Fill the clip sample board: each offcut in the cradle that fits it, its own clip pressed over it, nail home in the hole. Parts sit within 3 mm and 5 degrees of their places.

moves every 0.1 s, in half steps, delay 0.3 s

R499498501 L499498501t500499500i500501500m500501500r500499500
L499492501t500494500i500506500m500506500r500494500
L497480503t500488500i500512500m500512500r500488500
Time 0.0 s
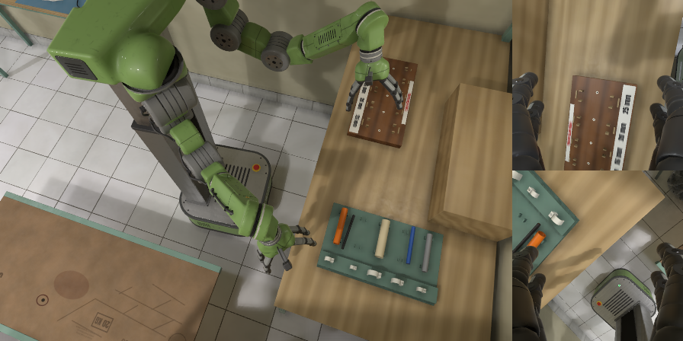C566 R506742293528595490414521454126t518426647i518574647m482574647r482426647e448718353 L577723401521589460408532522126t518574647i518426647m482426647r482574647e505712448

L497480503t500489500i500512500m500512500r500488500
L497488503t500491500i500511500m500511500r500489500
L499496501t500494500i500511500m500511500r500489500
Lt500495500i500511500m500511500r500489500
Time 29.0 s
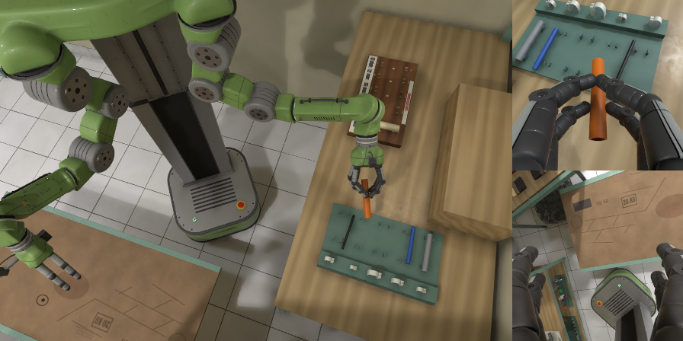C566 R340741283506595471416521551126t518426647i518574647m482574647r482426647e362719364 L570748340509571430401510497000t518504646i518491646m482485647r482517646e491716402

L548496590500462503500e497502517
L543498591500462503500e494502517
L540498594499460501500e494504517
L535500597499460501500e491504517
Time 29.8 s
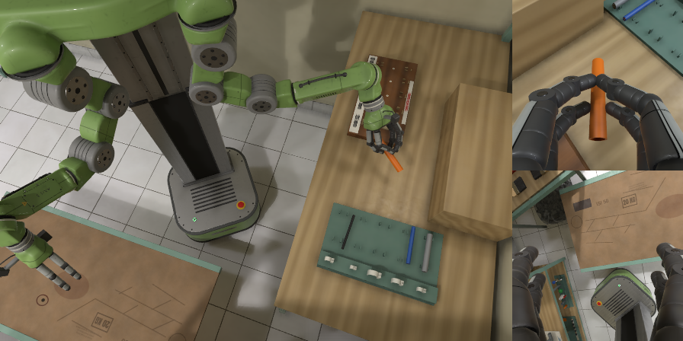C566 R340741283506595471416521551126t518426647i518574647m482574647r482426647e362719364 L591747374539571442414505448000t518504646i518492646m482485647r482517646e490716410

L512510608499460501500
L508510606499462501500
L503510608499462501500
L501512605499462501500
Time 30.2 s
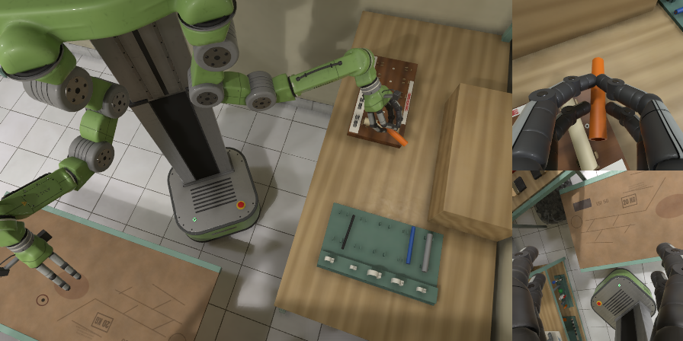C566 R340741283506595471416521550126t518426647i518574647m482574647r482426647e362718364 L597748398554572455434503425000t518504646i518492646m482485647r482517646e488717413

L501510588499468501500
L500508564499476501500
L499504534
L498500513
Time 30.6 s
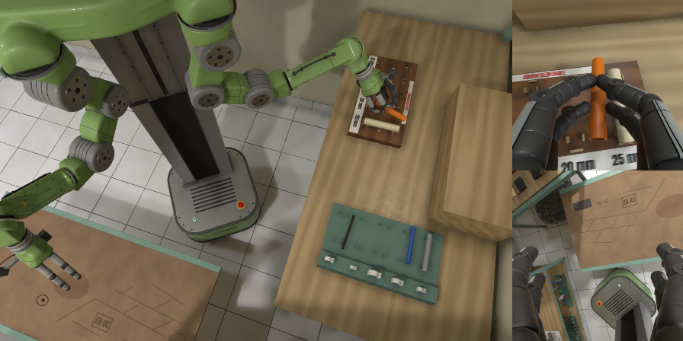C566 R340741283506595471416521551126t518426647i518574647m482574647r482426647e362718364 L598750420563572470456501410000t518504646i518492646m482485647r482517646e486718416

L499498501501498499500
hold
hold
L499498501
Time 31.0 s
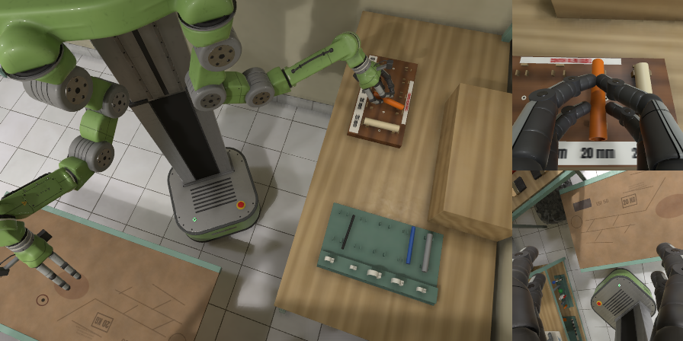C566 R340741283506595471416521551126t518426647i518574647m482574647r482426647e362718364 L598751429565572476466500406000t518504646i518492646m482485647r482517646e486718417

hold
hold
Li500503499
L500500500e500490500
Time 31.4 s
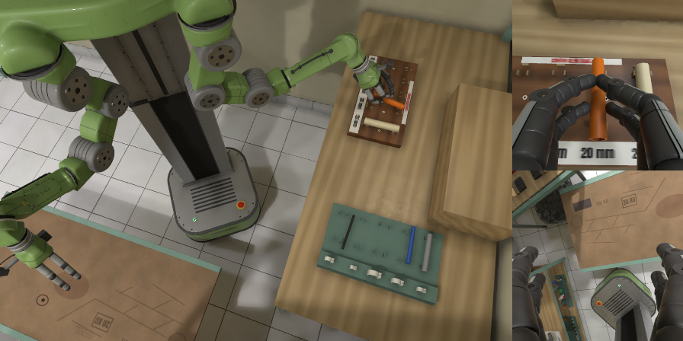C566 R340741283506595471416521551126t518426647i518574647m482574647r482426647e362718364 L598751429566572477467500406000t518504646i518492646m482485647r482517646e486718417

L509510497500502500500e507490502
Re501496501 L517524492500506500500e517500503
L519536491
L514538495500504500500
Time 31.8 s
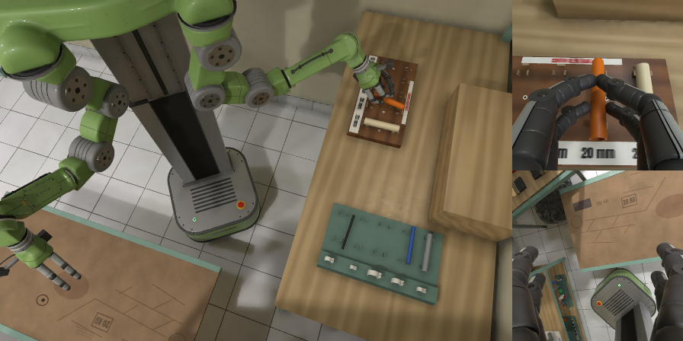C566 R340741283506595471416521551126t518426647i518574647m482574647r482426647e362718364 L598751429566572477467500406000t518504646i518492646m482485647r482517646e486718417

L507534499
L500522500
L497516500
L497514500
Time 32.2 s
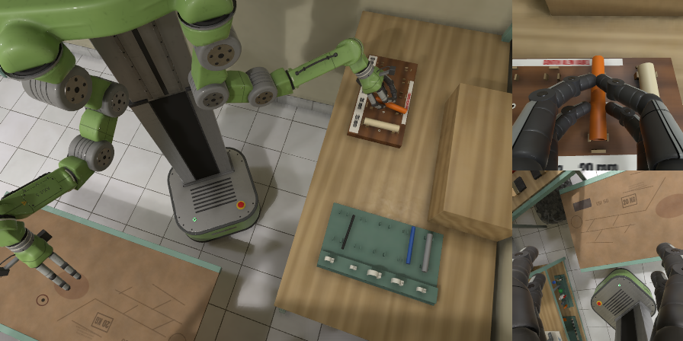C566 R340741283506595471416521551126t518426647i518574647m482574647r482426647e362718364 L602758427565572475464500407000t518504646i518491646m482485647r482517646e489718418

L499510501
hold
hold
Lt500498499
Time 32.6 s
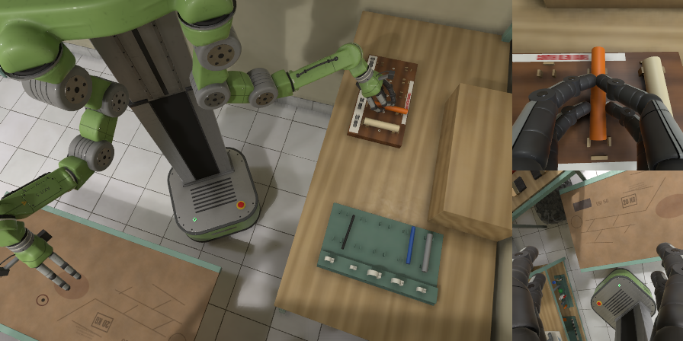C566 R340741283506595471416521551126t518426647i518574647m482574647r482426647e362718364 L602762427565572475463500407000t518504646i518491646m482485647r482517647e489719418

Lt500502500i500500499m500502499r500497499
Lt500512500i500491500m500497499r500501499
Lt500519500i500485501m500493500r500505500
Lt500517500i500485501m500492500r500505500
hold
Li500496500
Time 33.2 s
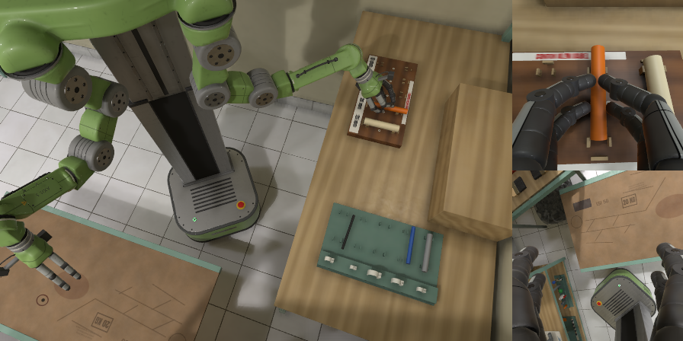C566 R340741283506595471416521551126t518426647i518574647m482574647r482426647e362718364 L602763427565572475463500407007t518511646i518488646m482484646r482518646e489720418

hold
Lt500499500
hold
Li500501500
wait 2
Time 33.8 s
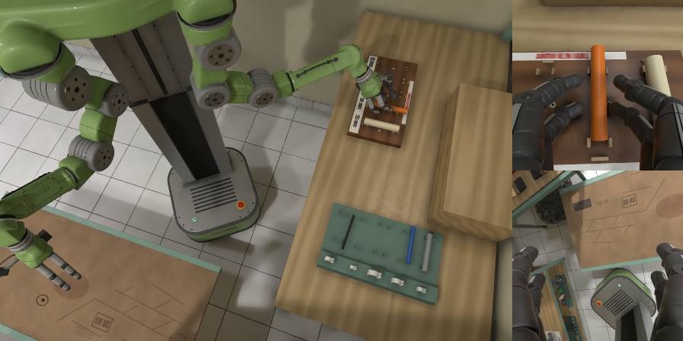C566 R340741283506595471416521551126t518426647i518574647m482574647r482426647e362718364 L602763427565572475463500407031t518524646i518476647m482477646r482523647e489720418

L499472501t500501501
L500448494t500497499i500507498m500506498r500493498
L505438470500508500500t500499500i500502500m500501500r500499500
L511448439500516500500t500496499i500506499m500505499r500495499
L519462416500522500500t500492498i500512496m500511497r500489496
L521480400500526500500t500500501i500501500m500501500r500499500
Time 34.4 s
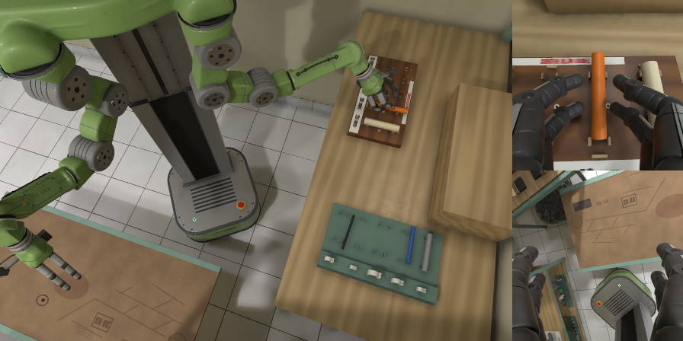C566 R340741283506595471416521551126t518426647i518574647m482574647r482426647e362718364 L602757427565572475463500407029t518523646i518478647m482478646r482522646e489718418

L519488393500526500500i500495501m500496501r500505501
L517488393499526499500m500493503r500508503
L511490393497528500500
L505490393499528501500
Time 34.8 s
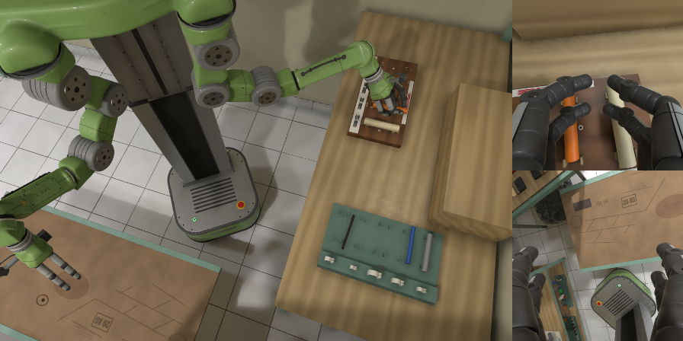C566 R340741283506595471416521551126t518426647i518574647m482574647r482426647e362718364 L605750411561572466451501413014t518517645i518487644m482486644r482513644e493715416

L501490391500526500500
L497492392500526500500
L492494394499526499500
L490492394499526499500
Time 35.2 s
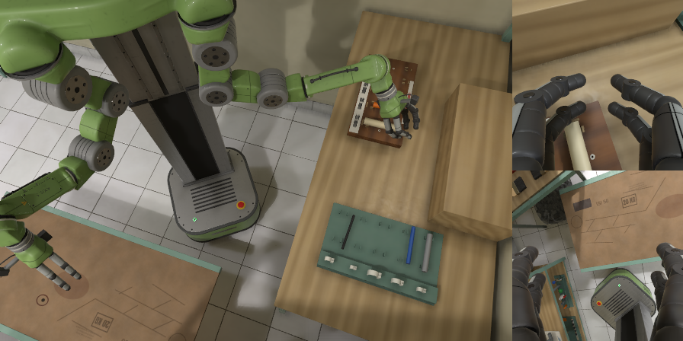C566 R340741283506595471416521551126t518426647i518574647m482574647r482426647e362718364 L608748388553572455435500424026t518522647i518479646m482479647r482521647e499713411

L484494394497526500500
L478494393499526501500
L474494395500526500500
L473494396500526500500
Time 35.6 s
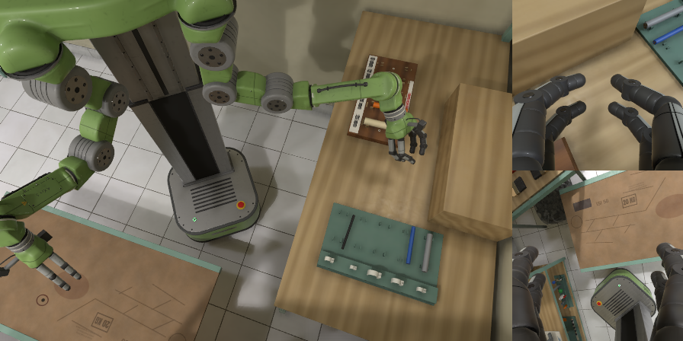C566 R340741283506595471416521551126t518426647i518574647m482574647r482426647e362718364 L607747365544572447423501437027t518522647i518479646m482479647r482521647e503711406

L468498397499526499500
L464498396499524499500
L458498399500524500500
L455496401499524501500
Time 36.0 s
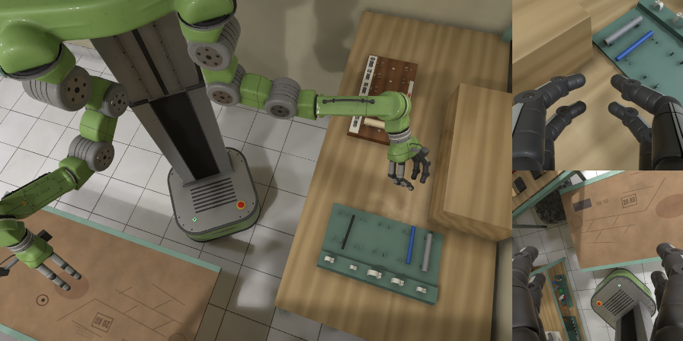C566 R340741283506595471416521551126t518426647i518574647m482574647r482426647e362718364 L603747345535572440413501450027t518522647i518479646m482479647r482521647e507709399

L451500403499526501500
L450500404499524499500
L446500405499524499500
L441500410500524500500
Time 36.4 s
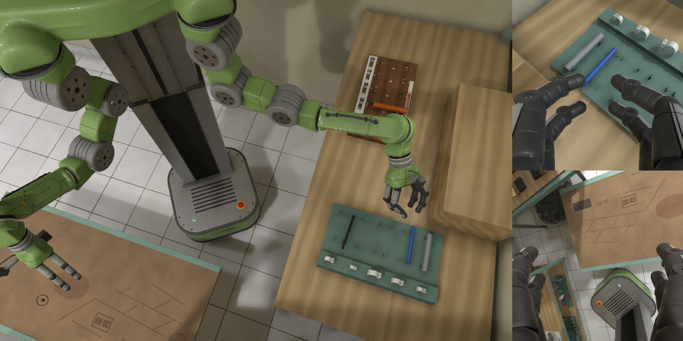C566 R340741283506595471416521551126t518426647i518574647m482574647r482426647e362718364 L594746321522572435405500468027t518522647i518479646m482479647r482521647e509707391

L437500411500524500500
L434502414499524501500
L431504416499524501500
L430504418500524500500
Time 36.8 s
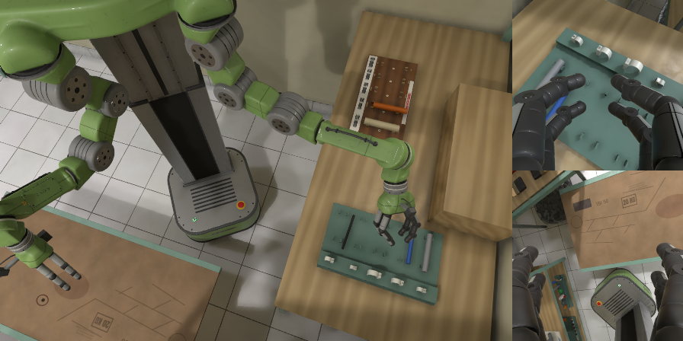C566 R340741283506595471416521551126t518426647i518574647m482574647r482426647e362718364 L583747301511572432401501485027t518522647i518479646m482479647r482521647e510705383

L425502419499524499500
L424504421499522499500
L422504425500522500500
L424504429500522500500
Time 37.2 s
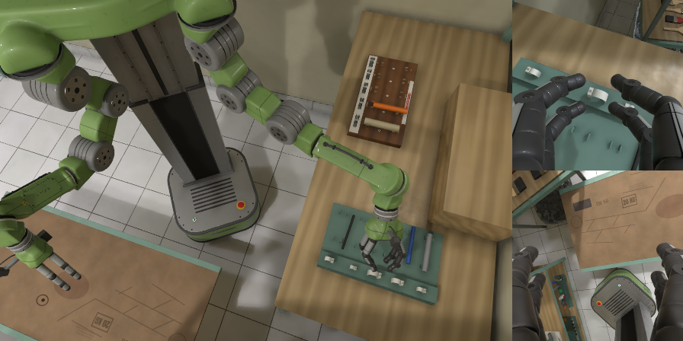C566 R340741283506595471416521551126t518426647i518574647m482574647r482426647e362718364 L569748283499572431400500502027t518522647i518479646m482479647r482521647e509703374

L436502442499520501500
L451504458499514501500
L475500480
L490498496
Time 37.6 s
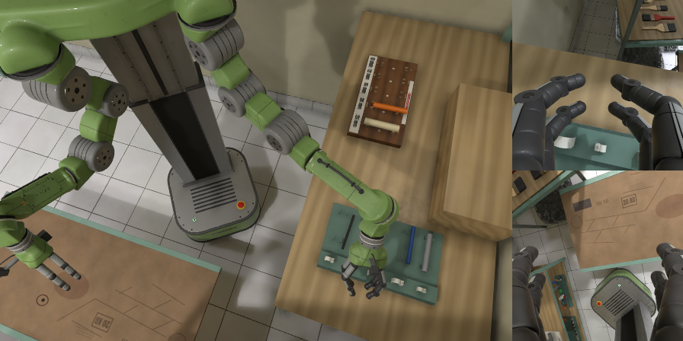C566 R340741283506595471416521551126t518426647i518574647m482574647r482426647e362718364 L553750267488572432402501518027t518522647i518479646m482479647r482521647e507701365

hold
hold
B501501501
B506507510
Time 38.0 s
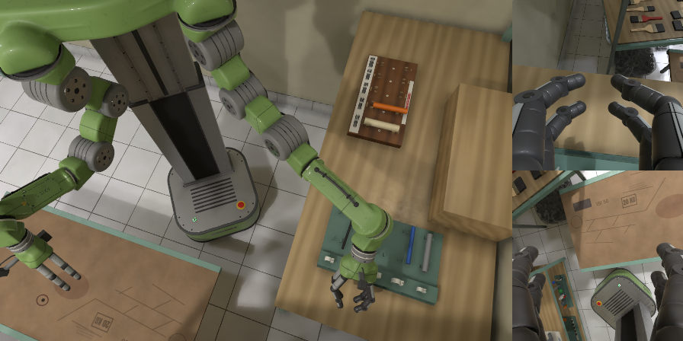C566 R340741283506595471416521551126t518426647i518574647m482574647r482426647e363718364 L547750260483572433403500524027t518522647i518479646m482479647r482521647e506699361

B515518526
B526530543
B533539555
B536543560
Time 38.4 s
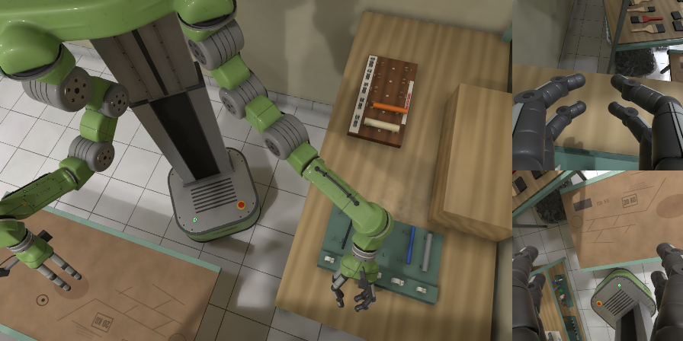C566 R342741282507595471416521550126t518426647i518574647m482574647r482426647e364718363 L548750262484572432403500523027t518522647i518479646m482479647r482521647e508699361

B534541558
B528533548
B518522532
B508509514
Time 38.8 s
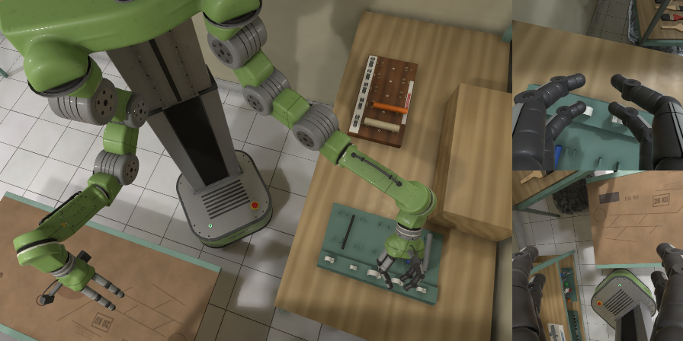C566 R380742266511595472410521537126t518426647i518574647m482574647r482426647e389718350 L587751275494572431400500509027t518522647i518479646m482479647r482521647e532699369

hold
hold
hold
hold
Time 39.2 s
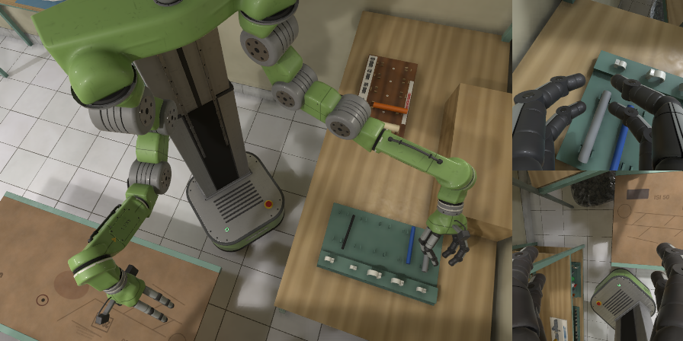C566 R408741259513596473406520528126t518426647i518574647m482574647r482426647e408718344 L614751289500572430400499499027t518522647i518479646m482479647r482521647e547700376

hold
hold
hold
hold
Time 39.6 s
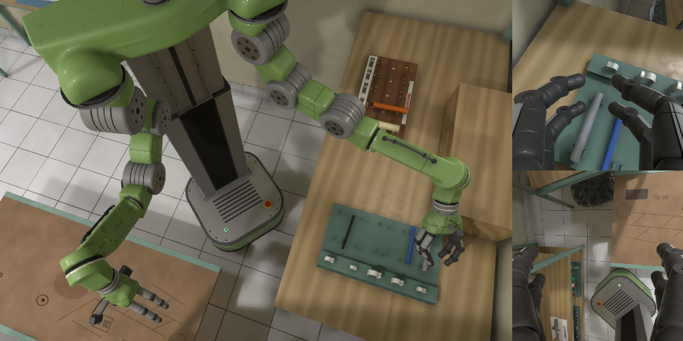C566 R404742259514595473407521528126t518426647i518574647m482574647r482426647e407718343 L610749288501572431400501499027t518522647i518479646m482479647r482521647e547699376

hold
L497502500
L500524500
L500548503
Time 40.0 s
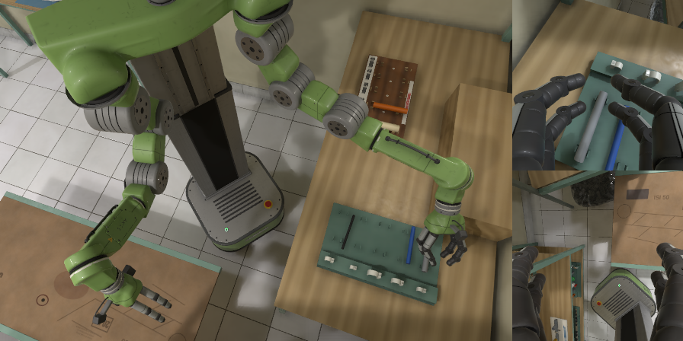C566 R406741259513595473406521528126t518426647i518574647m482574647r482426647e407718343 L612750289500572431400500499027t518522647i518479646m482479647r482521647e547699376

L498562504
L498562504
L498550504
L497534503
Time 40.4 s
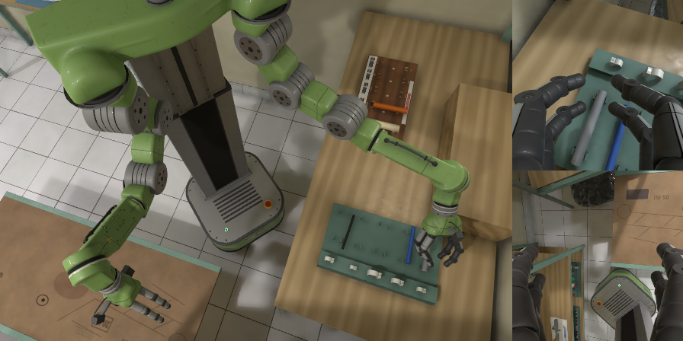C566 R406741259513595473406521528126t518426647i518574647m482574647r482426647e407718343 L611753288500572431400500499027t518522647i518479646m482479647r482521647e548700375

L499516501
hold
hold
hold
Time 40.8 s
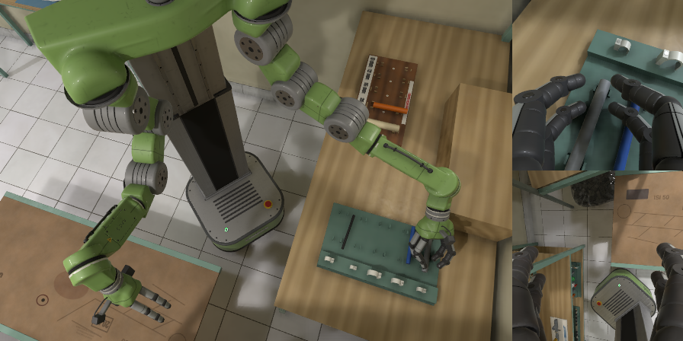C566 R406741259513595473406521528126t518426647i518574647m482574647r482426647e407718343 L611766289500572431400500499027t518522647i518479646m482479647r482521647e549703375

L501498501t500494500i500504500m500506500r500495500
hold
L501498501t500494500i500504500r500495500
Lt500494500i500504501m500506500r500495500
Lt500495500i500504501m500506500r500495500
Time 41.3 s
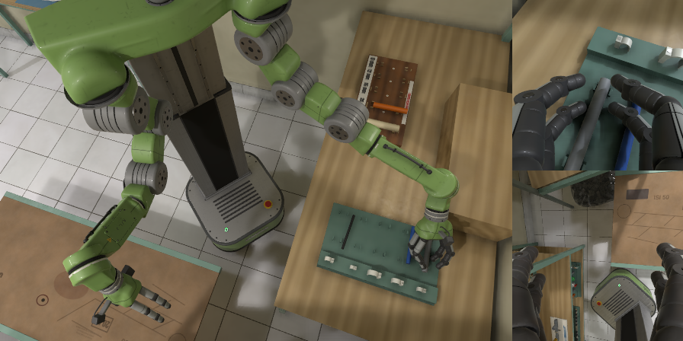C566 R406741259513595473406521528126t518426647i518574647m482574647r482426647e407718343 L612767289501572431400500499025t518521647i518479646m482480647r482521647e549703375

Lt500494500i500505500m500503500r500499500
Lt500494499i500506499m500501499
Lt500494500i500506500
Lt500495500i500505500
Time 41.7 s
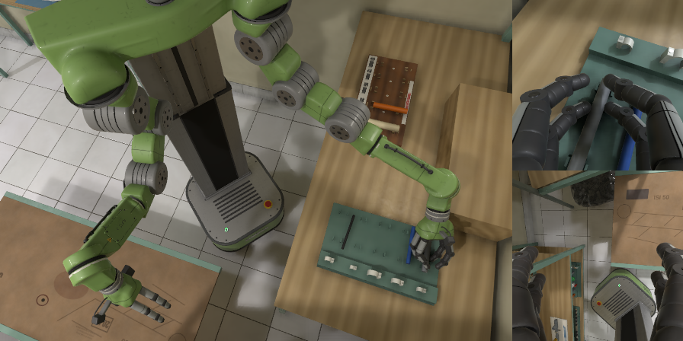C566 R406741259513595473406521528126t518426647i518574647m482574647r482426647e407718343 L612767289501572431400500499012t518512647i518484647m482485648r482516647e550703374

Li500505500
Li500506500
Lt500497498i500506497m500506498r500493498
Lt500493497i500510495m500512496r500488496
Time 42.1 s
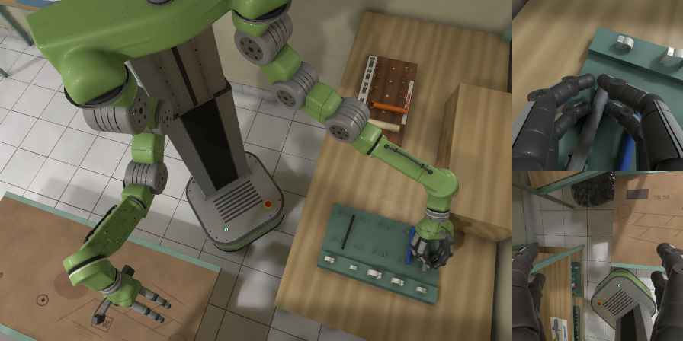C566 R406741259513595473406521528126t518426647i518574647m482574647r482426647e407718343 L612767289501572431400500499001t518506647i518489647m482485647r482516647e550703374

Lt500496498i500504497m500507498r500494498
L499492501m500506498
L499486501r500495498
L499478501
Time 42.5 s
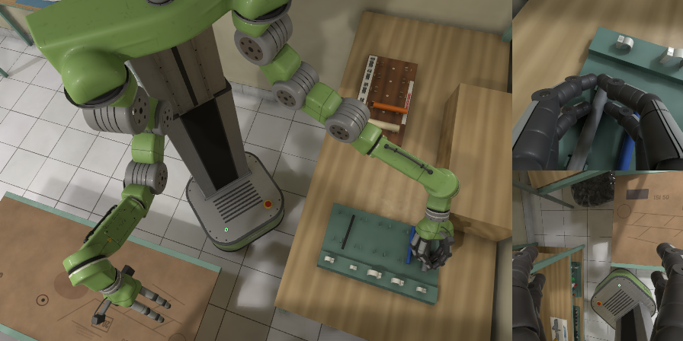C566 R406741259513595473406521528126t518426647i518574647m482574647r482426647e407718343 L612767289500572431400500499000t518505647i518493647m482485647r482515647e550703374

L497474503
L499468501
L497468503
L499478501t500498499i500504498
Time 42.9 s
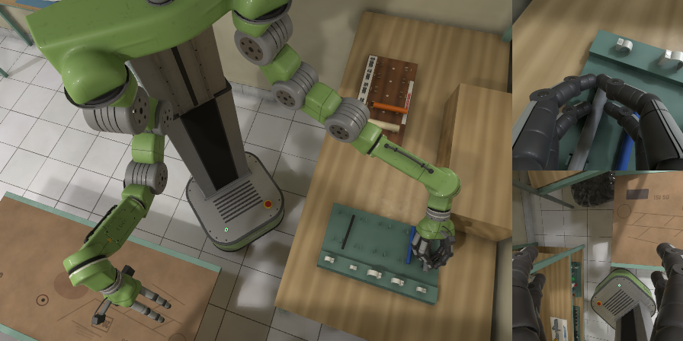C566 R406741259513595473406521528126t518426647i518574647m482574647r482426647e407718343 L612765289501572431400500499000t518504646i518492646m482485647r482515647e549702375

L499490501
hold
hold
L499470501
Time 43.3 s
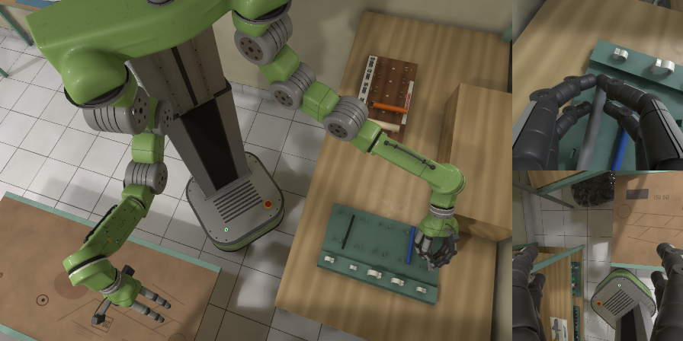C566 R406741259513595473406521528126t518426647i518574647m482574647r482426647e407718343 L612759289501572431400500499000t518504646i518492646m482486647r482515647e548701375

L498440504
L501416507
L504410516500498500500t500495497i500508496m500510496r500490496
L513410534500492500500t500492495i500513494m500514494r500486494
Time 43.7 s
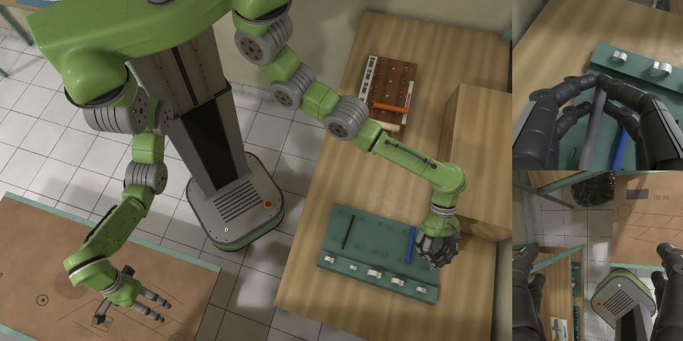C566 R406741259513595473406521528126t518426647i518574647m482574647r482426647e407718343 L612756289501572430400500499000t518505646i518492646m482486647r482515647e548701375

L524420557500488500500t500492496
L534440579500484500500r500487495
L540454594500482500500
L542468601500480503500
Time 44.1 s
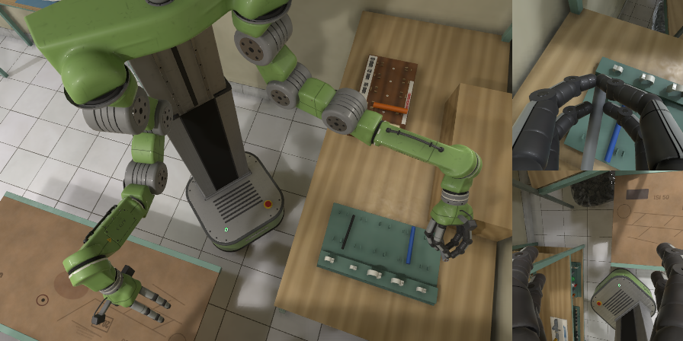C566 R406741259513595473406521528126t518426647i518574647m482574647r482426647e407718343 L614738293504572431400501495000t518504645i518492646m482487646r482514646e547697378

L542472604500478503500
L539474607500478500500
L534476608500478500500
L530480610500478500500
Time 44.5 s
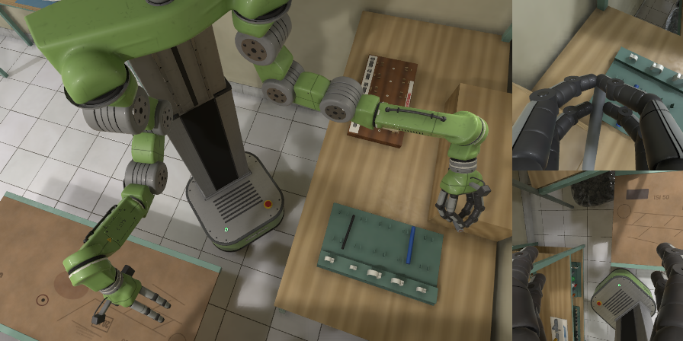C566 R406741259513595473406521528126t518426647i518574647m482574647r482426647e407718343 L623730312513572432402500482000t518504646i518493646m482487646r482514646e546696387

L526482611500478500500
L522484612501476501500
L517484614501476501500
L512488613501476499500e479512539
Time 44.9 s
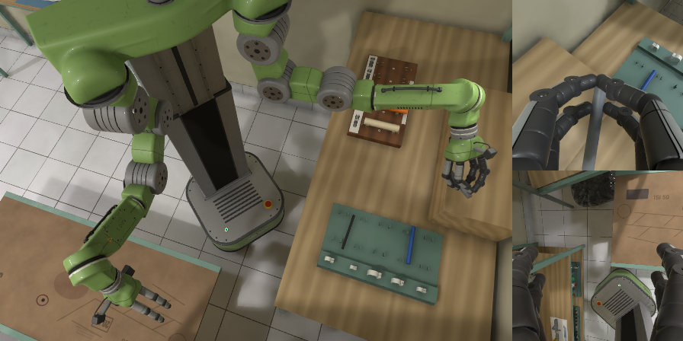C566 R406741259513595473406521528126t518426647i518574647m482574647r482426647e407718343 L630725335523571434406500467000t518504646i518493646m482487646r482514646e544697396

L507492615501476499500e477514539
L502496615501476501500e475512538
L499496615500474500500e474508533
L493500614500474500500e470510532
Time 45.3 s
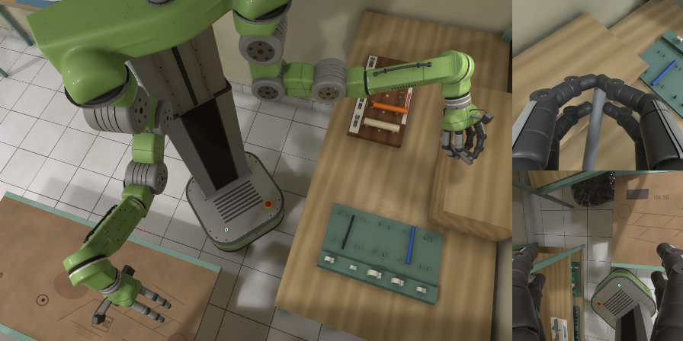C566 R406741259513595473406521528126t518426647i518574647m482574647r482426647e407718343 L634723358535572439413500451000t518504646i518493646m482487646r482514646e540698405

L489502616500474500500e468512530
Re500498500 L483506613501474501500e468516528
L478510613501474501500
L474514611501474501500
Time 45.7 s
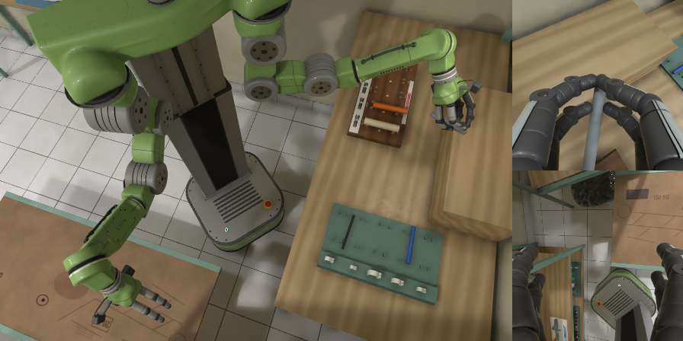C566 R406741259513595473406521528126t518426647i518574647m482574647r482426647e407718343 L634722382545571446423500436000t518504646i518493646m482487646r482514646e533700412

L469518610500474500500
L465520608500474500500
L459524605500472500500
L457526602503472500500
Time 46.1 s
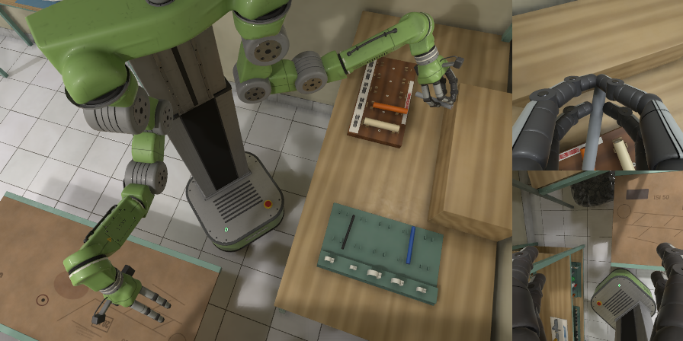C566 R406741259513595473406521528126t518426647i518574647m482574647r482426647e407718343 L630725405553572455436500423000t518504646i518493646m482487646r482514646e526704418

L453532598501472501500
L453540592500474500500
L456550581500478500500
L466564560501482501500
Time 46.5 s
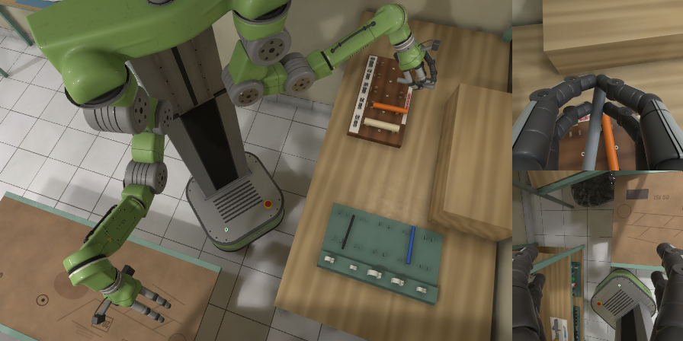C566 R406741259513595473406521528126t518426647i518574647m482574647r482426647e407718343 L622730427561572467452500412000t518504646i518493646m482487646r482514646e517707420

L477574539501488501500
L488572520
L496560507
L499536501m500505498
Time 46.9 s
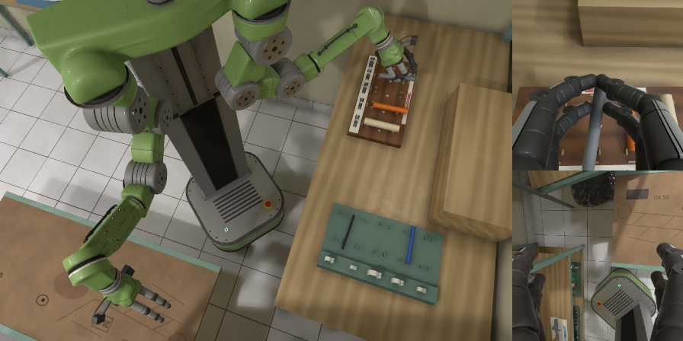C566 R406741259513595473406521528126t518426647i518574647m482574647r482426647e407718343 L614741442565572476466500406000t518504646i518493646m482487646r482514646e509711420

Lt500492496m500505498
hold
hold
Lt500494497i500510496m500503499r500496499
